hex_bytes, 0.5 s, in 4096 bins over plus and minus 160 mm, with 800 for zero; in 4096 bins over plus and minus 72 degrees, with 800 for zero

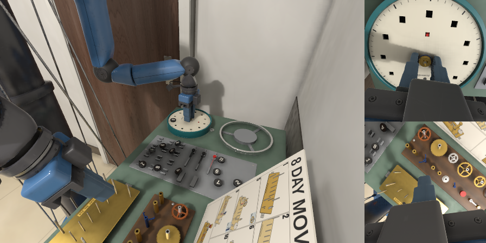R -146 288 204, 41 89 19, 43 0 -90, 0. L 25 437 684, 0 100 0, -53 0 -85, 25. Base. Camera 477, -1 56 83, 100 2 0

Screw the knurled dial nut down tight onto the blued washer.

800800800800800800FFF8018008058047FF1CCBBD800800800
